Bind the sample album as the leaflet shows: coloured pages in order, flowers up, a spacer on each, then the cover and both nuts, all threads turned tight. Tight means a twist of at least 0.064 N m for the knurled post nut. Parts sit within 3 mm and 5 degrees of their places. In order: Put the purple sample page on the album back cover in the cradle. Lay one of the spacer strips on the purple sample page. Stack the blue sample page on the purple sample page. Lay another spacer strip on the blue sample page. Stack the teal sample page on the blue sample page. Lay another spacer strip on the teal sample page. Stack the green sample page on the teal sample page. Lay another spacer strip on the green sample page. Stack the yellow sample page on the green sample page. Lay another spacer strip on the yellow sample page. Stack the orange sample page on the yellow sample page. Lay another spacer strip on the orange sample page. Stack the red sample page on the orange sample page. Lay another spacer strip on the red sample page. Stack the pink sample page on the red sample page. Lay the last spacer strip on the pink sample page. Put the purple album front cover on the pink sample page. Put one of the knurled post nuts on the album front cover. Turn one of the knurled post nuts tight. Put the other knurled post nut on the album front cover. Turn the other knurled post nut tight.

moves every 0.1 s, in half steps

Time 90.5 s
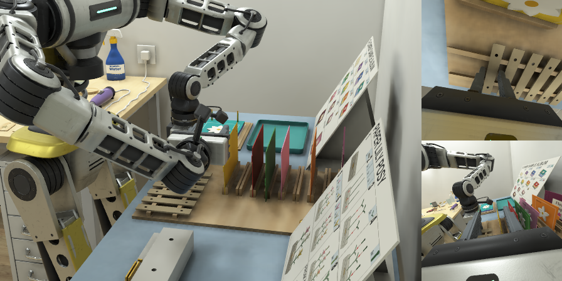C521 R501600523523500597597500477050e432558450 L485644562500600500478500402029e524567619

hold
hold
L501500501500500500471
hold
hold
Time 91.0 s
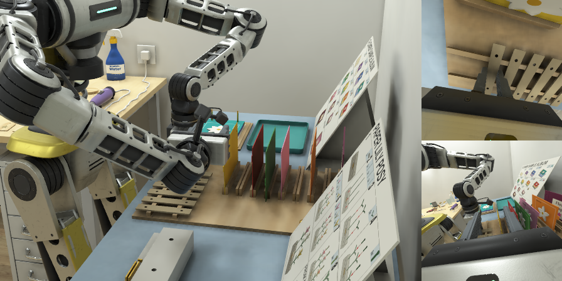C521 R501600523523500597597500477050e432558450 L485645563500600500478500402021e524567619

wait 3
L500498500
L500492503
L503482511
L510472527
L517466545
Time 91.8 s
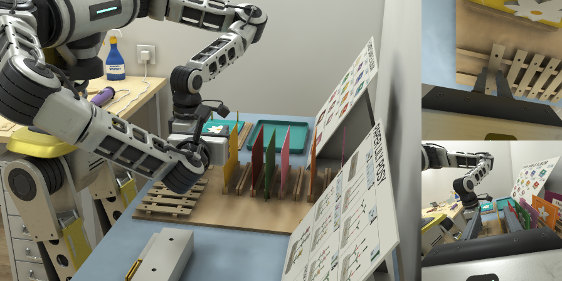C521 R501600523523500597597500477050e432558450 L486640567500600500478500403021e524564622

L525470571
L534478591
L536482599
L538482601
L536482602
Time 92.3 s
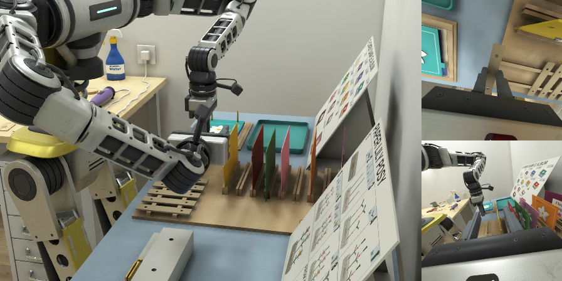C521 R501600523523500597597500477050e432558450 L496634591500600500478500403021e519555652

L535484603
L533488605
L528490608
L524494609
L518498609
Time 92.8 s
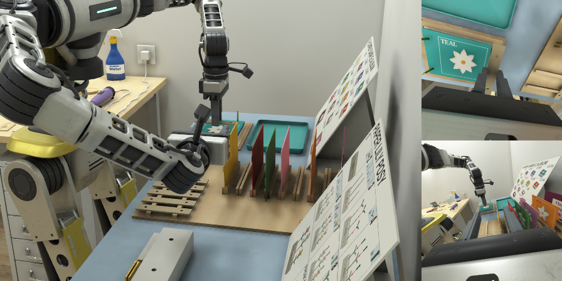C521 R501600523523500597597500477050e432558450 L503631619500600499478499402021e492549683

L518500609
L516500610e380496543
L518500609e390500531
L515500603e408500518
L512500592e432496508
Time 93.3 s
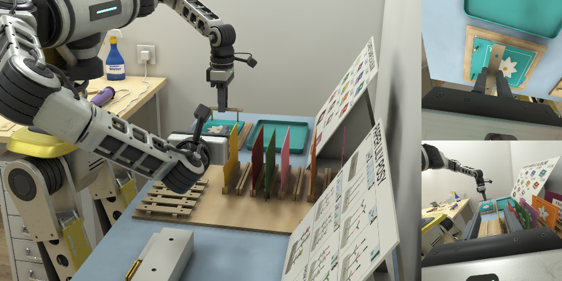C521 R501600523523500597597500477050e432558450 L508631648500600499478499402021e462547694

L510502575e453496504
L508510545e483498500
L503516520
R501500499 L501510504
hold
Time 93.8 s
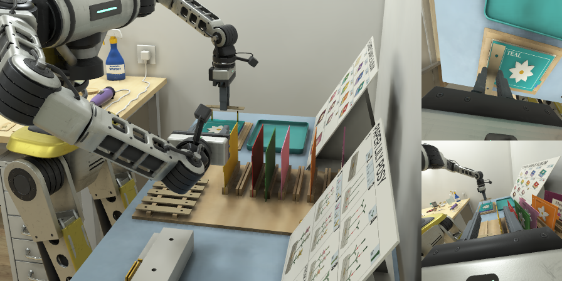C521 R501600523523500597597500477050e432558450 L509634656500600500478500402021e457547694

L500500500
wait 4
L500504500
L501508501
L501512501
L500512500
L500510500
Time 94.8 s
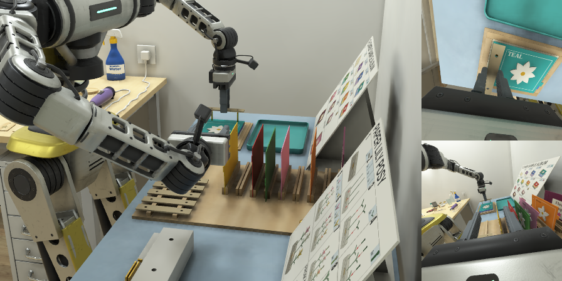C521 R501600523523500597597500477050e432558450 L509636656500600500478500402021e458547694

L500510500
L500510500
L500508500
hold
hold
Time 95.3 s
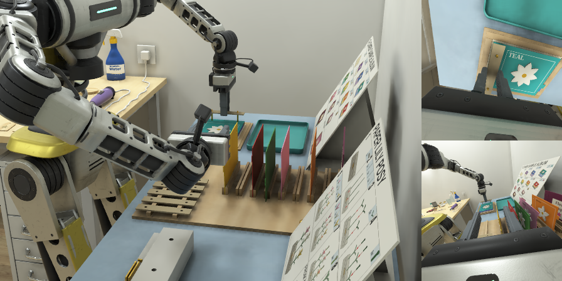C521 R501600523523500597597500477050e432558450 L509638656500600500478500402021e459547694

hold
L500510500
L500520500
L500526500
L500524500e525494497
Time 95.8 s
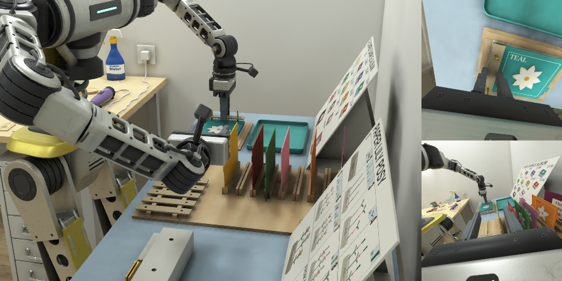C521 R501600523523500597597500477050e432558450 L509642656500600500478500402021e462547694

L500516500
hold
hold
hold
R500500500500500500478 L500500500500500500510
L500500500500500500507
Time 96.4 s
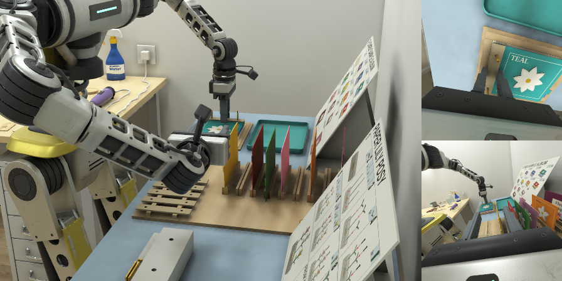C521 R501600523523500597597500477035e433558450 L509643656500600500478500402031e464546693

hold
hold
L500494500
L500484500
L500466500
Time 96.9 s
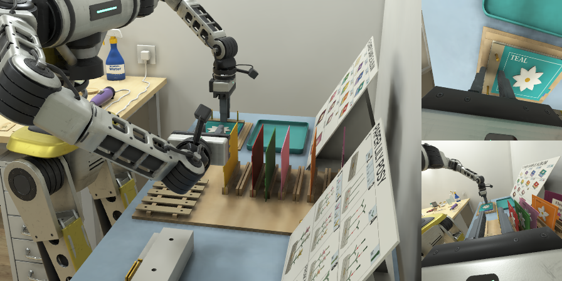C521 R501600523523500597597500477028e432558450 L509642656500600500478500402028e463546694

L500446500
L501438484500492500500
L506442458500480500500
L512452438501468501500e528512497
L514464429500462500500e547516493
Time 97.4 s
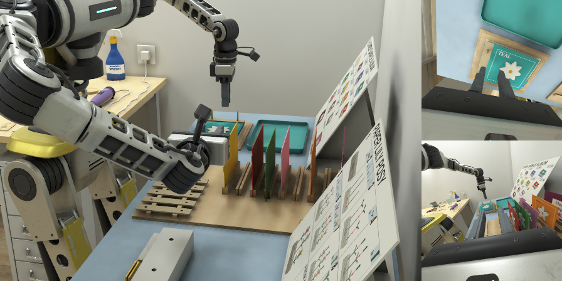C521 R501600523523500597597500477028e432558450 L510628649500600500491500400028e461546694

L513470428500462500500
L512470427500462500500
L513470425500462500500
L513472422499460501500
L516474419499460501500
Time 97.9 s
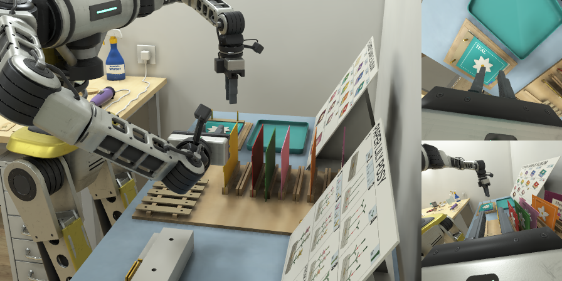C521 R501600523523500597597500477028e432558450 L514619629500600500527501404028e479547689

L519474411499462499500
L520478404499462499500
L523480398500462500500e605490430
L526484395500464500500e598486417
L527488391499468499500e590488408
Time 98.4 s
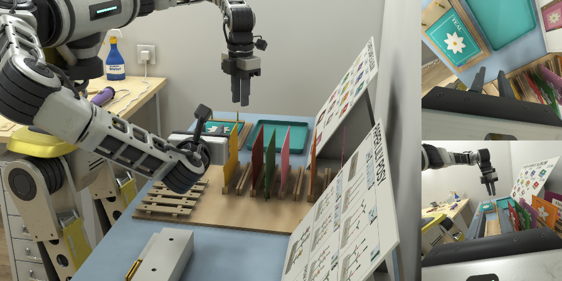C521 R501600523523500597597500477028e432558450 L519614603500600501558501418028e505545672

L527490391499470499500e578490406
L527490391500470500500e568492398
L527490391499470501500e557496396
R500500500 L527492391497470500500e544496400
L526492393499468499500
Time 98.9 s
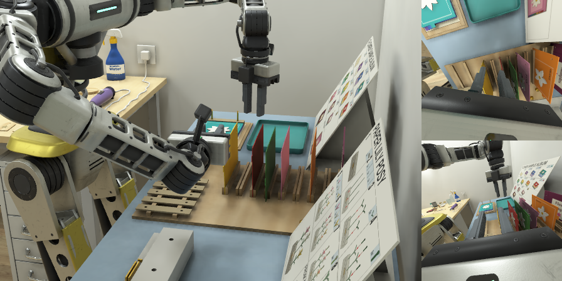C521 R501600523523500597597500477028e432558450 L526611574499600500578501437028e523543645

L525494394499466499500
L520496398499464499500
L516502408500464500500
L513504422499466499500
L510504436499470499500
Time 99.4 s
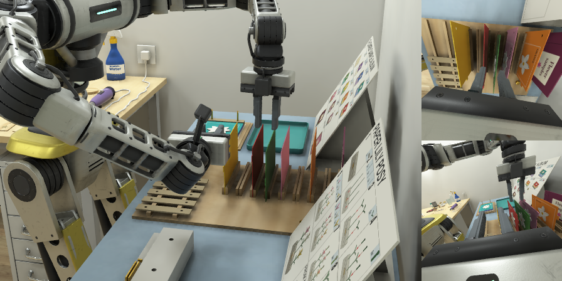C521 R501600523523500597597500477028e432559450 L531611548500600500594501466028e527544619

L506504455499478499500
L504504470500486500500
L503502486500492500500
L501500496
L500500500499500499500
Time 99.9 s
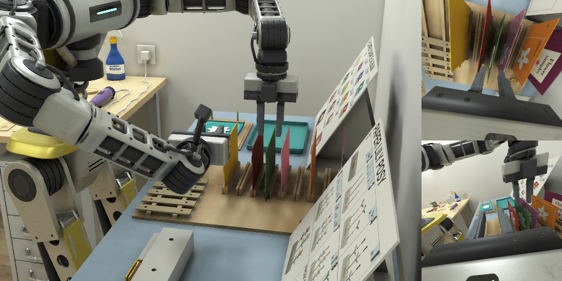C521 R501600523523500597597500477028e432559450 L532611541499600501598501478028e526545612

hold
L500500500
hold
hold
L500508500
L500520500
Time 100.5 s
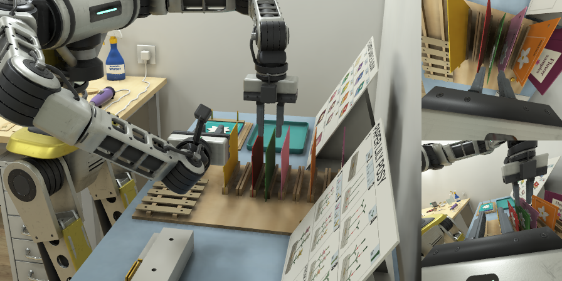C521 R501600523523500597597500477028e432559450 L532612541500600500597500478028e527545612

L500536500
L500546500
L500540500
L500528500
hold
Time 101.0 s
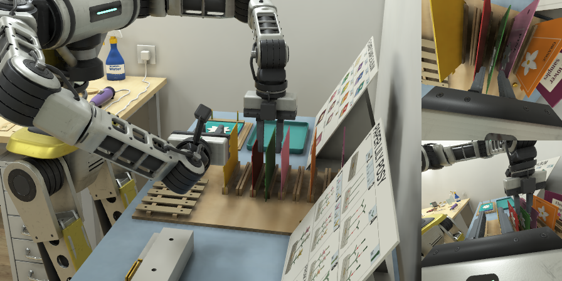C521 R501600523523500597597500477028e432559450 L532622541500600500597500478028e526550611

L500504500
hold
hold
L500500500500500500472
hold
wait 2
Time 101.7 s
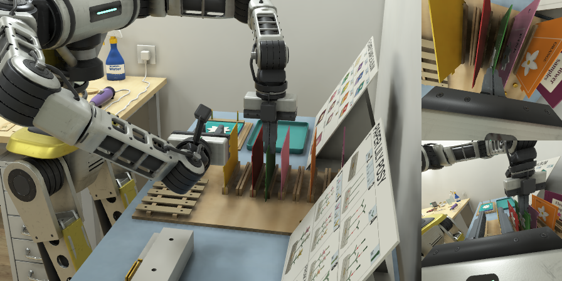C521 R501600523523500597597500477028e432559450 L532622541500600500597500478000e526550611

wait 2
L500496500
L500486500
L500470500
L500454500
L500434500
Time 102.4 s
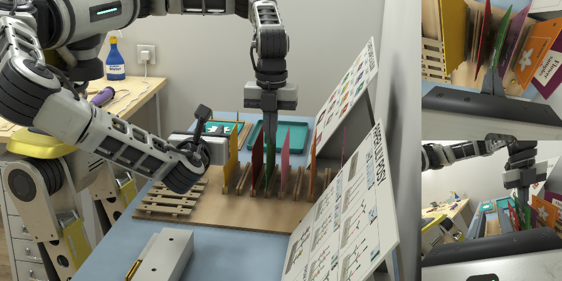C521 R501600523523500597597500477028e432559450 L532614541500600500597500478000e526548612

L500416500
L500404500
L500400500e496444504
L490412516
L476436541
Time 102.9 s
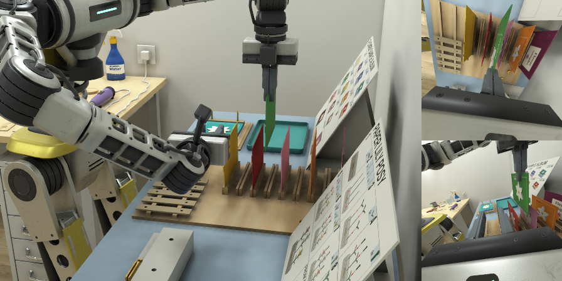C521 R501600523523500597597500477028e432558450 L531590543500600500597500477000e526535614

R501500507 L463464565
R504500516 L454484579
R508500534 L449494585
R512500555e527504513 L449498585
R518500578e540508520 L454500579
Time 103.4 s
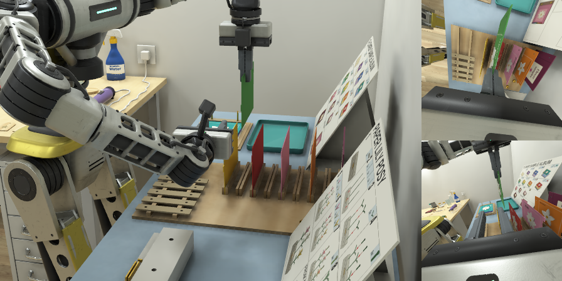C521 R503600532523500597597500477028e436559452 L518586564501600500597499478000e524532634

R522500596e548518529 L462500566
R524500606e551524534 L471500548
R525500608500500500500e555524541 L481500530
R522500599 L489500517
R521500584 L496500507
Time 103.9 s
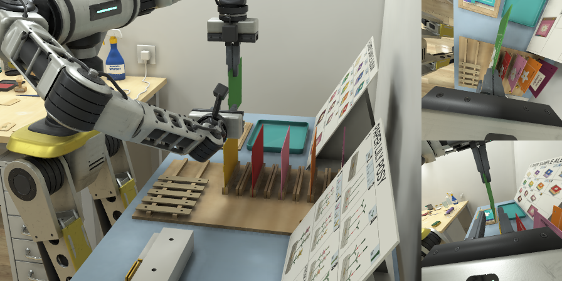C521 R509600559522500598598500478028e449565461 L513586574500600500597500478000e521533645

R515500561
R508500540
R504500521
R503500508
hold
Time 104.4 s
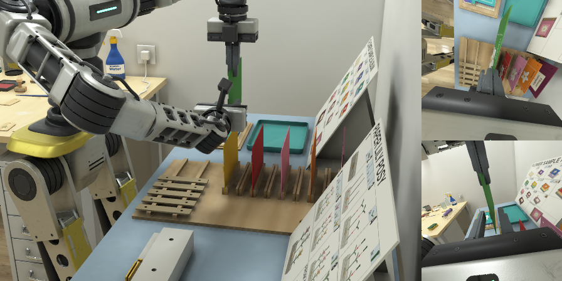C521 R511600567522500597597500478028e454568466 L513586574500600500597500478000e521533646

hold
hold
R500500500500500500472
hold
hold
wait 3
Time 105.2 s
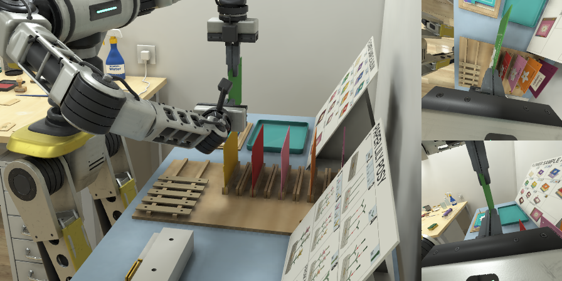C521 R511600567522500597597500478001e454568466 L513586574500600500597500478000e521533646

L500500500500500500540
L500500500500500500540
L500500500500500500540
L500500500500500500540
hold
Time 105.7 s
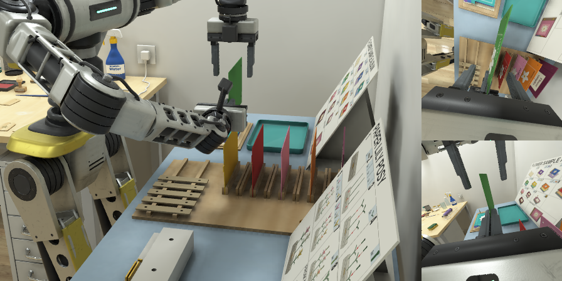C521 R511600567522500597597500478001e454568466 L513586574500600500597500477070e521533646

hold
R497500503501500501500 L501496501
R496500510501500504500 L501486504
R490500521501500510500 L501474513500502500500
R481500535501502518500 L503464528500508500500
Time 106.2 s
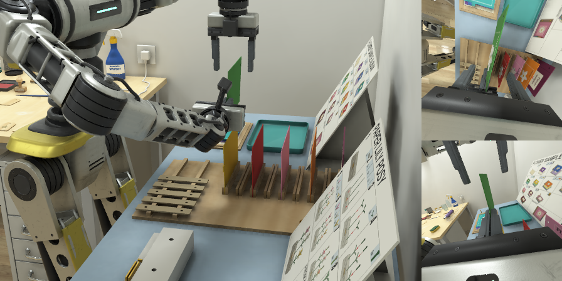C521 R510600570523500597597505477001e454569467 L513582576500600500597500476070e521532647

R473500552503502525500 L503472545500518500500
R469500565506502531500e511518520 L503494559500528500500
R464502572505504534500e513522524 L503510568501534501500
R463502573505504537500e511530528 L502518571501538501500
R463502573505502537500e507538533 L502518571500538500500
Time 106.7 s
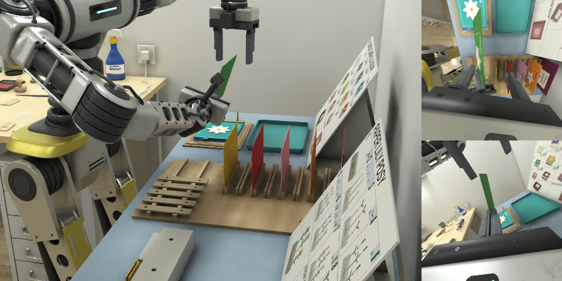C521 R501601588525503597590536476001e457574472 L514583592500600500586500450070e513535662

R467502572505502537500 L502518571500538500500
R471506568505504537500 L502518571500538500500
R477510559505504537500 L502518571501538501500
R484514552505504537500 L502518571501538499500
R490518547504502535500 L502518571501538499500
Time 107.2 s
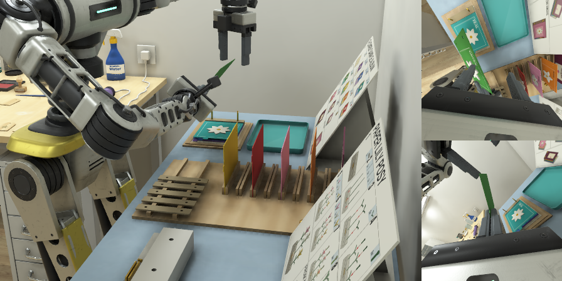C521 R495603604526507596572565476001e457586483 L515587611500600500564499423070e497542679

R494522542504502535500 L501518572500538500500
R498524538505504537500 L501518572501538501500
R501526535504504538500 L501522572501538501500
R504526533505504537500 L500524571500538500500
R508528531505504537500 L495530569500538500500e425518524
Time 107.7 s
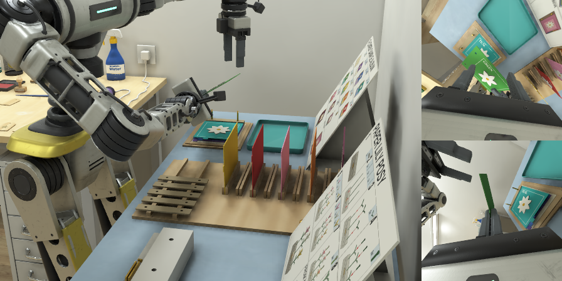C521 R495610614525511596545587478001e459591493 L515593631500600499534499406070e478546690

R508530531505502537500 L491536568501538499500e426518519
R508530528504502535500 L490544566501538499500e425516515
R508528528504504535500 L484552566501538501500
R508528528505504537500 L480558565500538500500
R507530530505504537500 L476564566500538500500
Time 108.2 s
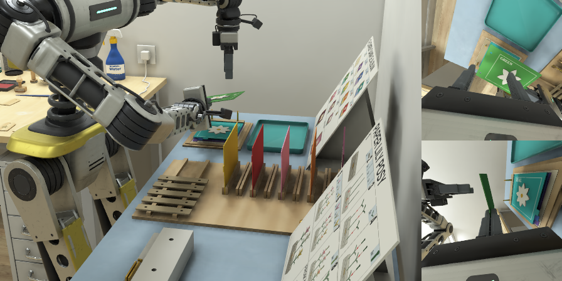C521 R497618622523515596513598482001e464590502 L511607648500600500499500400070e457549694

R507532527504502533500 L479560561500534500500
R504540521503502525500e522478537 L481550552501530499500e453502498
R504540510501502516500e515484530 L486536537501522499500
R503532503e504496518 L490524524500514500500
R500518500 L494514511501508501500
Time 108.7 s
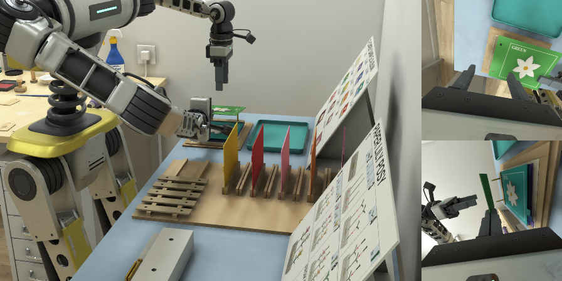C521 R498627626522516596496599484001e468586510 L507618659500600500478500402070e446549694

hold
R500502500 L501500501
hold
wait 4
R497504503
R494510506
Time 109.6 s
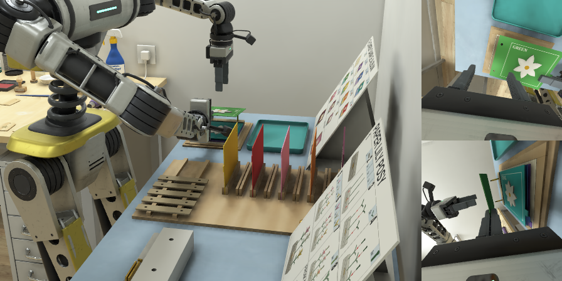C521 R498627626522517596496599484001e468586511 L507618659500600500478500403070e446549694

R494512506
R499512501
R499514499
R500514497
R501510499
